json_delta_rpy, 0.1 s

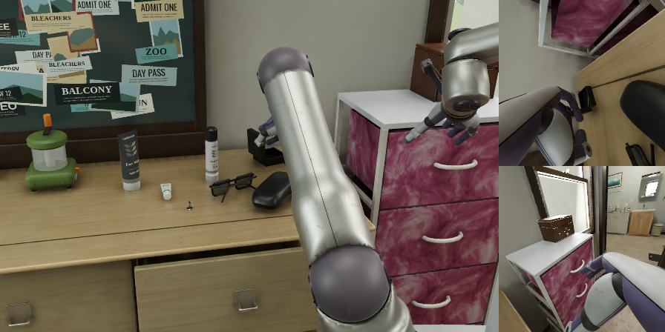R 472 -39 227, 57 32 -75, 50 -86 1, 106, tips 16 -12 136, 28 115 137, 5 116 138, -18 116 134. L 725 319 101, 23 61 -76, -86 49 13, 0, tips 18 -36 113, 24 -66 114, 6 -36 98, -11 -31 88. Camera -608 361 604, 92 -1 -39, 0 -100 1

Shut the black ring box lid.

{"left": {"position": {"x": 22.2, "y": 7.8, "z": 1.7}, "rotation": {"roll": 0.0, "pitch": -2.5, "yaw": 1.2}}}
